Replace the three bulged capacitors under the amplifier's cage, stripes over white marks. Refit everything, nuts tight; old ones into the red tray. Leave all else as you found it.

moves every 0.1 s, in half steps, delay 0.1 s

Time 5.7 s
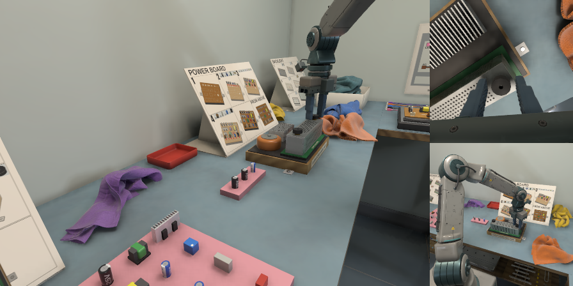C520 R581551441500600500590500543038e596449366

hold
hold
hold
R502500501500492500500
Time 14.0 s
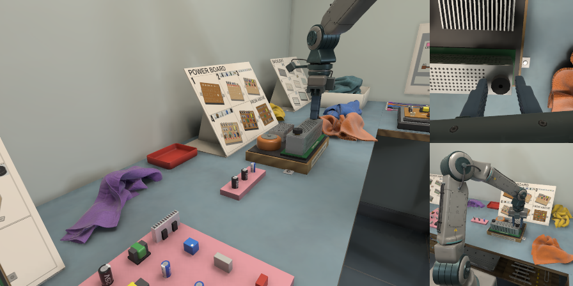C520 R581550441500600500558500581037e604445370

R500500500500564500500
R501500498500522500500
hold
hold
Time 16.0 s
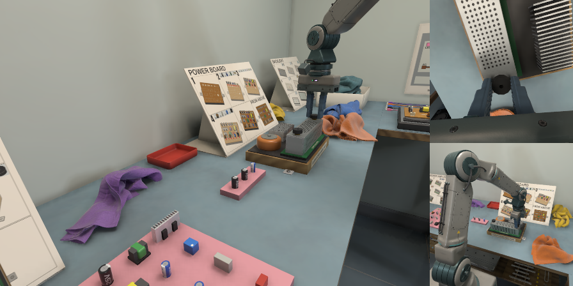C520 R581550441500600500423500564025e613442376

R502500501502382501500
R502500501502382501500
R502500501500382500500
R502500501500382500500
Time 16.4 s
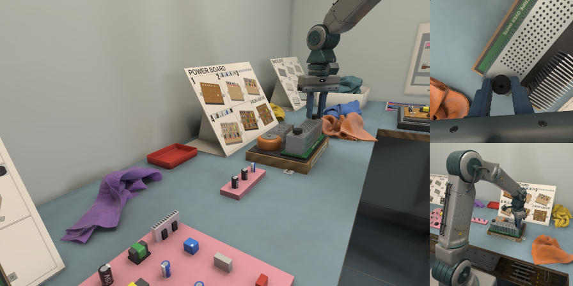C520 R581550441500600500402500482025e617442378

R502500501500382500500
R502500501500384500500
R502500501500384500500
R502500501500382500500
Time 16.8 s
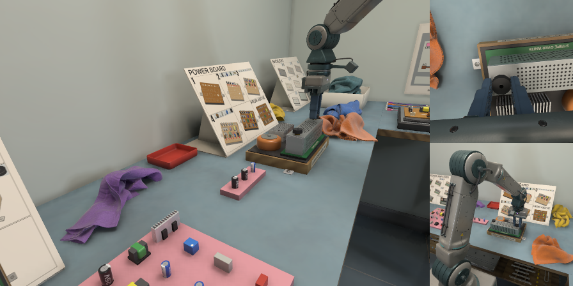C520 R581550441500600500450500414025e621441381

R502500501502382501500
R502500501502382501500
R502500501500382500500
R502500501501384498500
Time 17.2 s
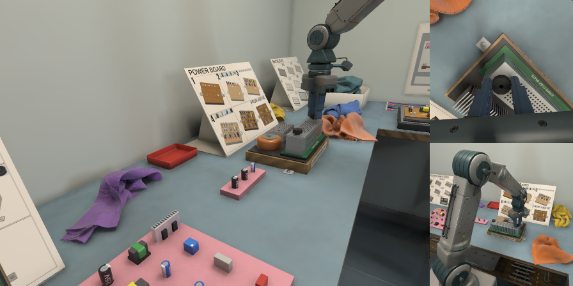C520 R581550441500600500534500406025e625441384

R502500501503384499500
R502500501502382501500
R502500501502382501500
R502500501502382501500
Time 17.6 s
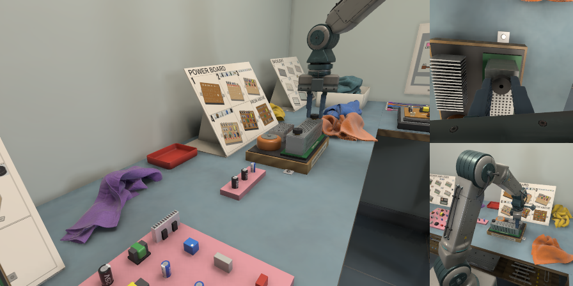C520 R581550441500600500594500465024e628442386

R502500501502382501500
R502498501502382501500
R502498501500394500500
R502498501500436500500
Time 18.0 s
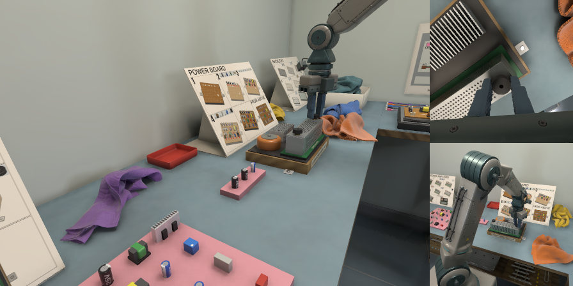C520 R581550441500600500587500549024e632442389

R502498501500478500500
hold
hold
R500500500500500500500
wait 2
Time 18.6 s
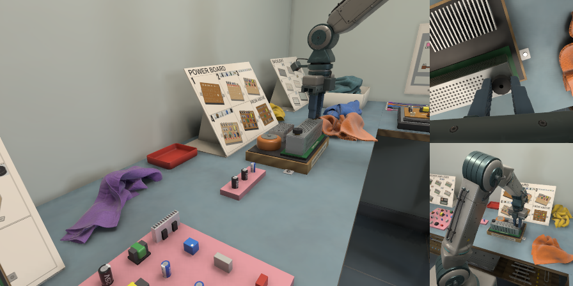C520 R581550441500600500576500565024e634443391

hold
R500500500500500500515
R500500500500500500512
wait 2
R500500500500506500500
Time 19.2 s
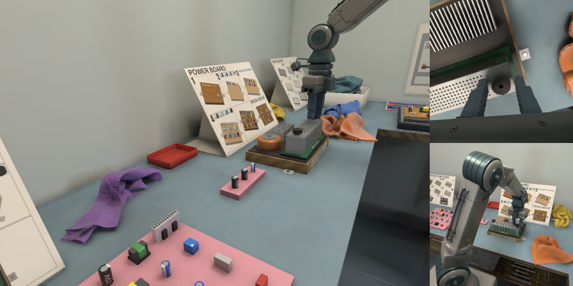C520 R581550441500600500576500565036e634443391

R502500501500546500500
R502500501500590500500
R500498500500612500500
R500498500500616500500
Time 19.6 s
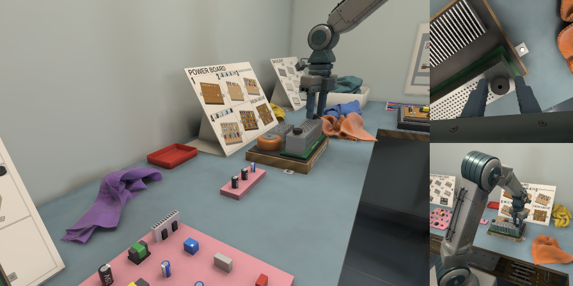C520 R581550441500600500593500536036e632442389

R500500500500618500500
R500500500500618500500
R500500500500618500500
R498500499500618500500
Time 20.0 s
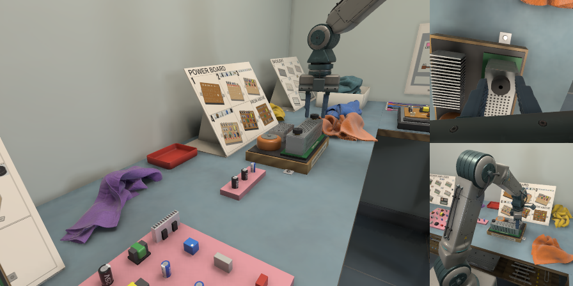C520 R581550441500600500588500452036e628441386

R500500500500618500500
R500500500500616500500
R500500500499616502500
R500500500499618502500
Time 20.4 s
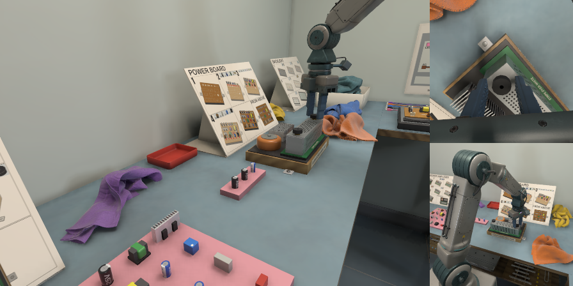C520 R581550441500600500520500402036e625441383

R500500500498618499500
R500500500498618499500
R500500500500616500500
R500500500500616500500
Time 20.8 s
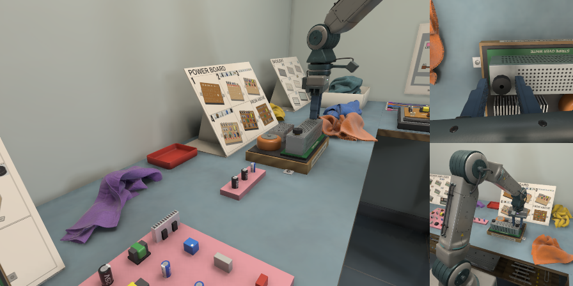C520 R581550441500600500438500422036e621441381

R500500500500618500500
R500500500500618500500
R500500500500618500500
R500500500499618502500
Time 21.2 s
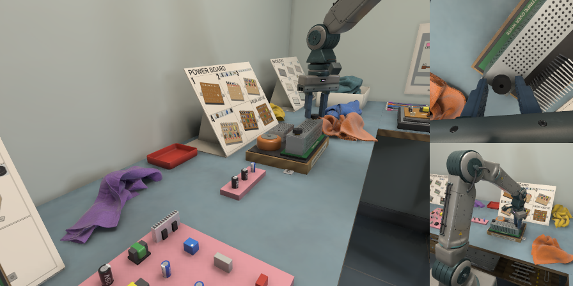C520 R581550441500600500400500497036e617442378

R500500500499616502500
R501500498500616500500
R500500500500618500500
R500502500500618500500
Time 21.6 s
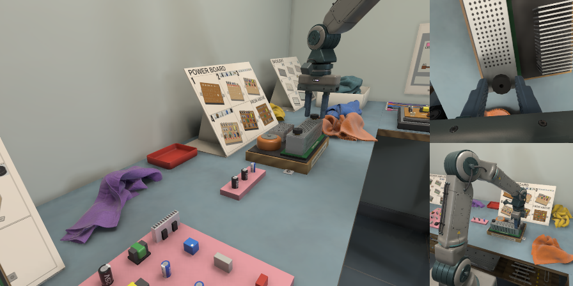C520 R581550441500600500433500574036e613442375

R500500500500618500500
R500500500500616500500
R500500500500616500500
R500500500500618500500
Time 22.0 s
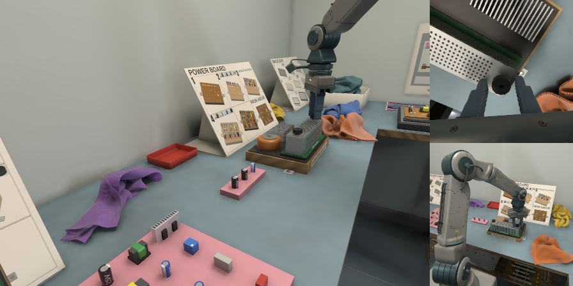C520 R581550441500600500514500599036e608443372

R500500500500618500500
R500500500500612500500e463516480
R500500500500574500500
R500500500500528500500
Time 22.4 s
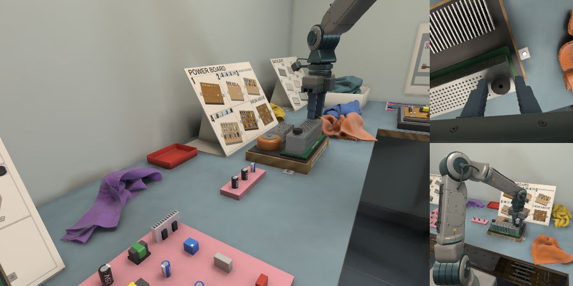C520 R581550441500600500584500554036e602446368

hold
hold
R500500500500500500479
R500500500
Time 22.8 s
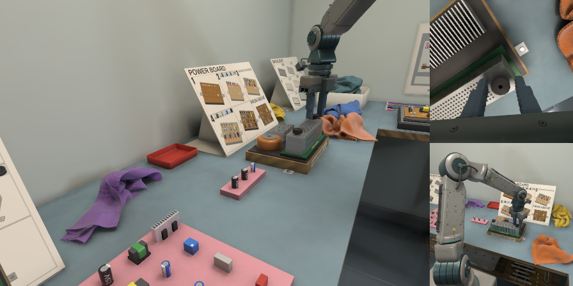C520 R581550441500600500590500544036e600447368

hold
hold
R502500501500494500500
R502500501500456500500
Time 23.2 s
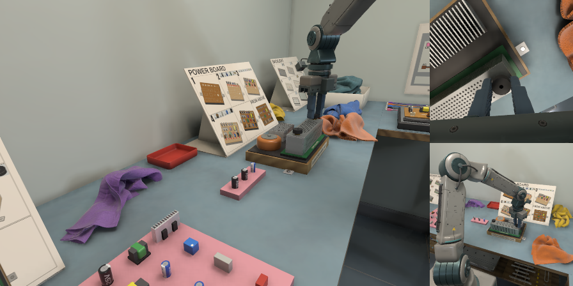C520 R581550441500600500590500544025e600447368

R502500501500412500500
R502500501500388500500
R500500500500382500500
R500500500500382500500
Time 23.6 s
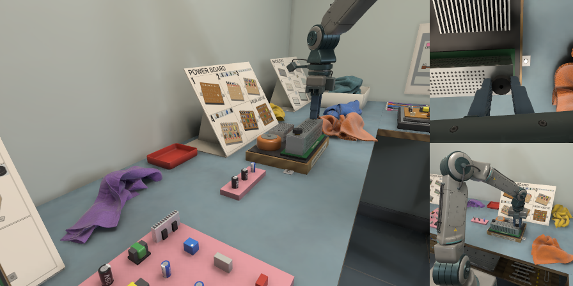C520 R581550441500600500546500589025e605445370

R500500500500382500500
R502500501500382500500
R502500501500382500500
R502500501500382500500
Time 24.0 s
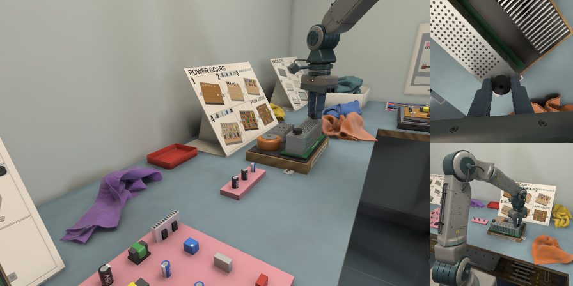C520 R581550441500600500461500592025e610443374

R502500501500382500500
R502500501502384501500
R502500501502384501500
R502500501500382500500
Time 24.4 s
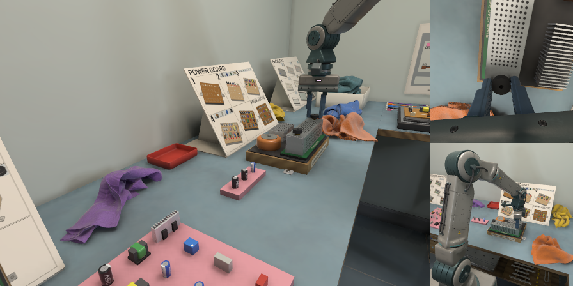C520 R581550441500600500405500530025e615442377

R502500501500382500500
R502500501500382500500
R502500501500382500500
R502500501500382500500
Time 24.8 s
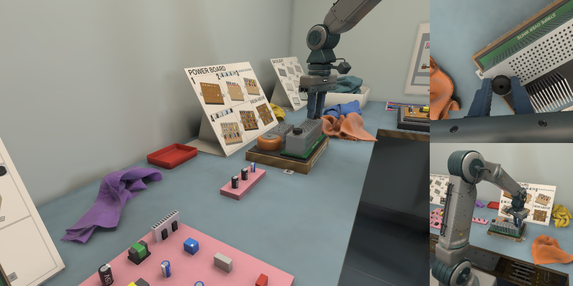C520 R581550441500600500416500446025e619442379

R502500501500384500500
R502500501500384500500
R502500501500382500500
R502500501500382500500
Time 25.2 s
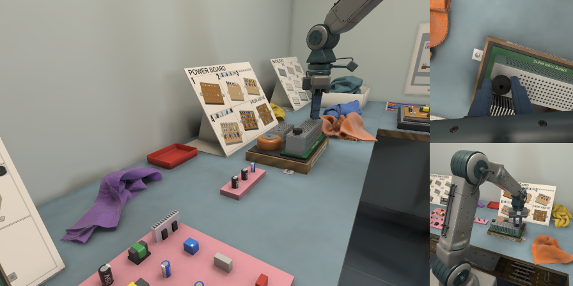C520 R581550441500600500487500401025e623441382

R502500501502382501500
R502500501502382501500
R502500501502382501500
R502500501502384501500
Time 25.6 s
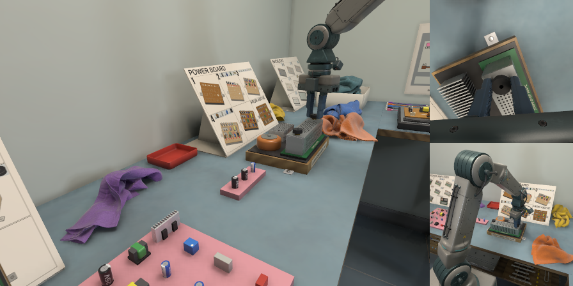C520 R581550441500600500567500426025e626441385

R502500501502384501500
R502500501502382501500
R502500501502382501500
R502500501502382501500
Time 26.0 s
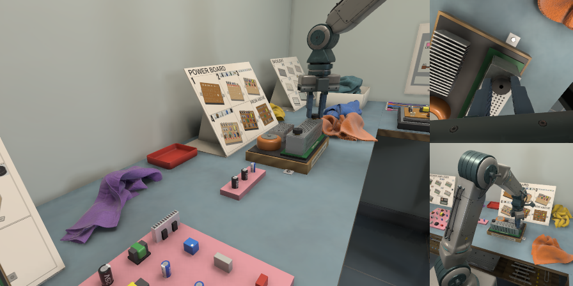C520 R581550441500600500600500504025e630442388

R502500501502388501500
R502500501500426500500
R502500501500472500500
hold
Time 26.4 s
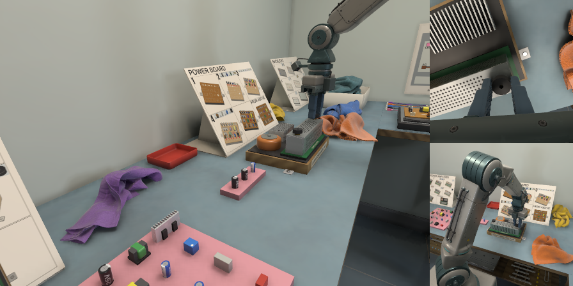C520 R581550441500600500577500564025e634443390

R502500501500500500500
hold
hold
R502500501500502500515
R502500501500502500512
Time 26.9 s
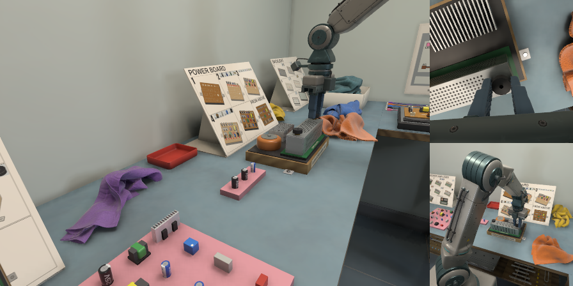C520 R581550441500600500576500565025e634443390

hold
hold
R498500499500506500500
R498500499500544500500
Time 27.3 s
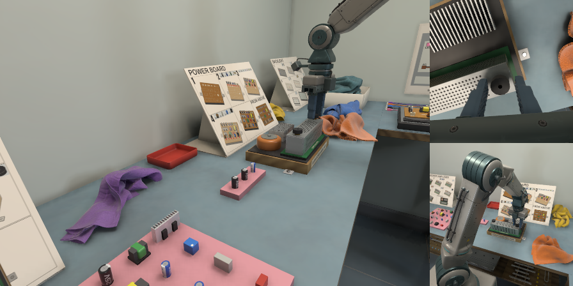C520 R581550441500600500577500564037e634442390

R500500500500588500500
R500500500500612500500
R500500500500618500500
R500498500500618500500
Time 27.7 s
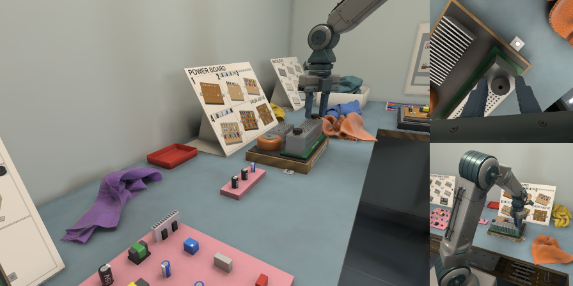C520 R581550441500600500600500505037e631442388

R500498500500618500500
R500500500499618502500
R500502500499616502500
R500500500498616499500
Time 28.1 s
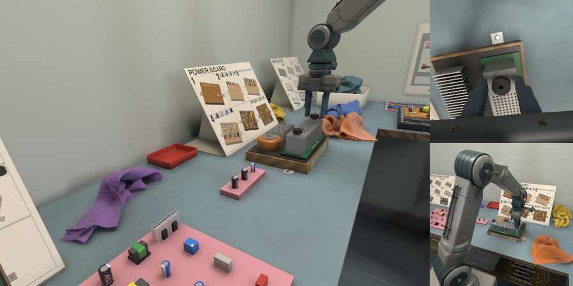C520 R581550441499600500568501426037e628441385

R500500500498618499500
R500500500500618500500
R500500500500618500500
R500500500500616500500
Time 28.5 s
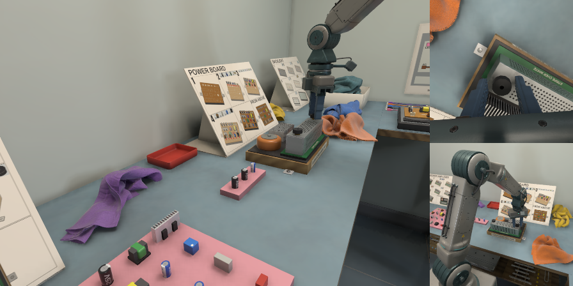C520 R581550441500600500488500401037e624441383

R500500500500616500500
R500500500500618500500
R500500500499618502500
R500500500499618502500
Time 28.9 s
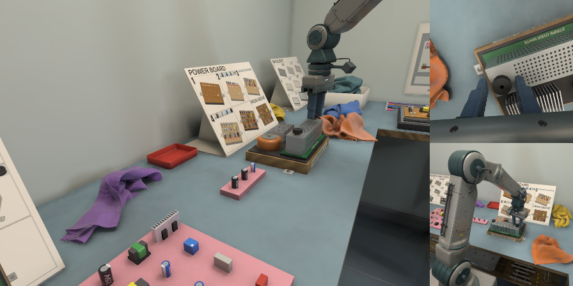C520 R581550441500600501416500446037e620441380

R500500500498618499500
R500500500498616499500
R500502500500616500500
R501500498500618500500
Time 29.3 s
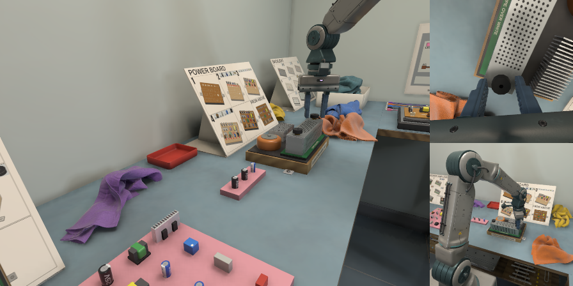C520 R581550441500600500404500529037e616442378

R500500500500618500500
R500500500500618500500
R500500500500618500500
R500500500500616500500
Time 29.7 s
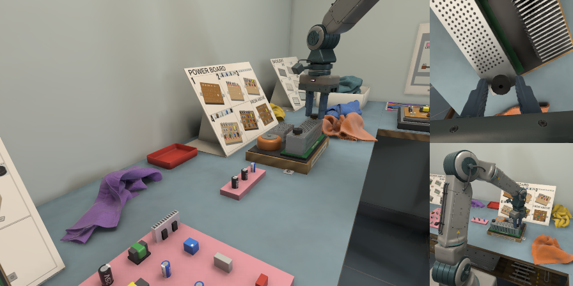C520 R581550441500600500461500592037e612443375

R500500500500616500500
R500500500500618500500
R500500500500618500500
R500500500500616500500
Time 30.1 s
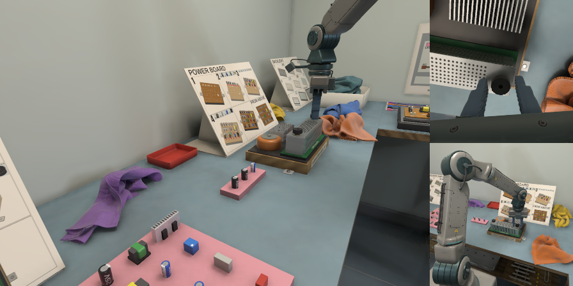C520 R581550441500600500545500589037e607444372

R500500500500612500500
R500502500500574500500e471512482
R500500500500528500500
hold
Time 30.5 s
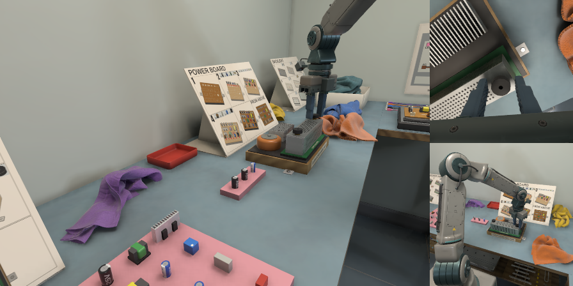C520 R581550441500600500590500544037e601446368

hold
R500500500500500500479
hold
hold
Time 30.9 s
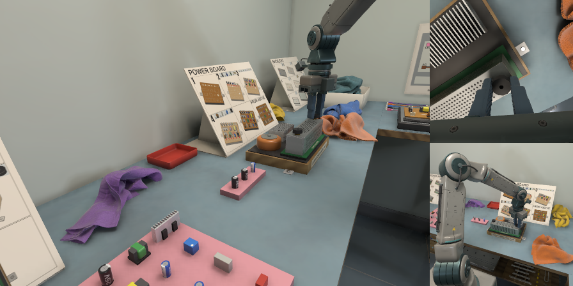C520 R581550441500600500590500543023e600447368

hold
R502500501500494500500
R502500501500456500500
R502500501501412498500
R502500501500388500500
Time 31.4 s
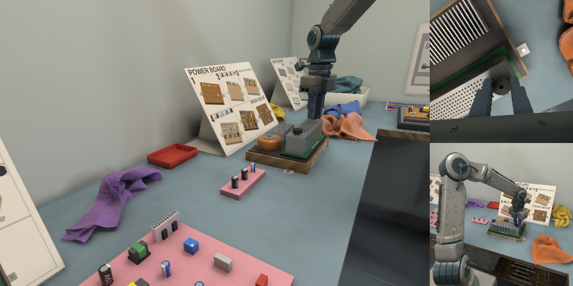C520 R581550441500600500584500555023e601446368

R502500501500382500500
R502500501502382501500
R502500501500382500500
R502500501500384500500
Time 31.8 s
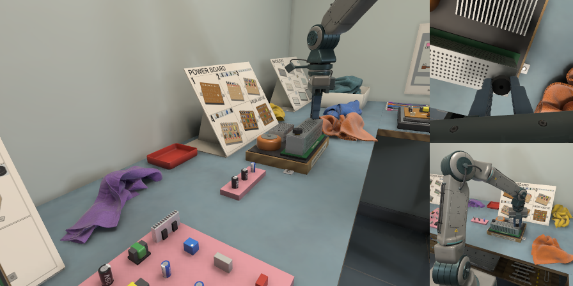C520 R581550441500600500514500599023e608444372

R502500501502384501500
R502500501502382501500
R502500501500382500500
R502500501500382500500
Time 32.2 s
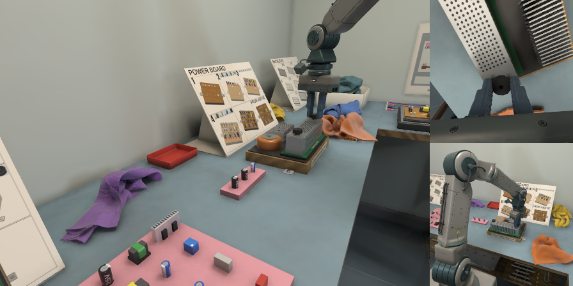C520 R581550441500600500434500575023e613443375

R502500501502382501500
R502500501502382501500
R502500501502382501500
R502500501500382500500
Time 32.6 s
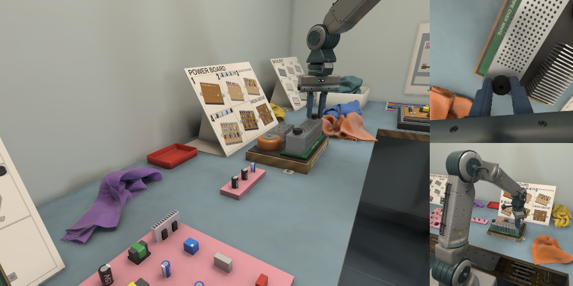C520 R581550441500600500400500497023e617442378

R502500501500384500500
R502500501500384500500
R502500501500382500500
R502500501502382501500
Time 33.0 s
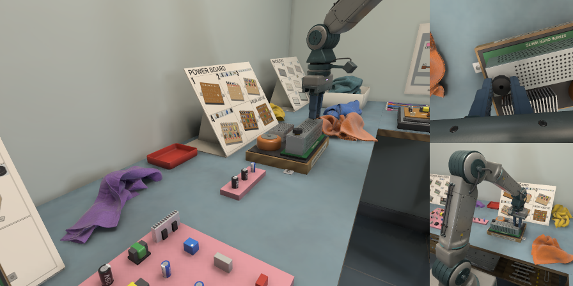C520 R581550441500600500437500422023e621441381

R502500501502382501500
R502500501502382501500
R502500501502382501500
R502500501502382501500
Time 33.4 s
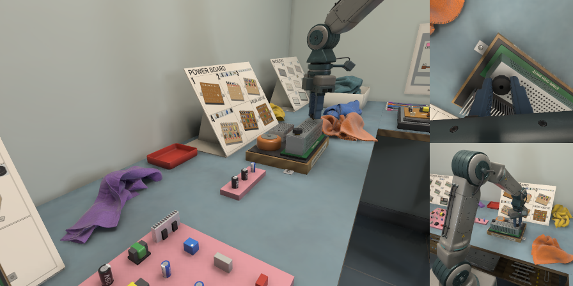C520 R581550441500600500519500402023e625441383

R502500501502384501500
R502500501502384501500
R502500501502382501500
R502498501502382501500
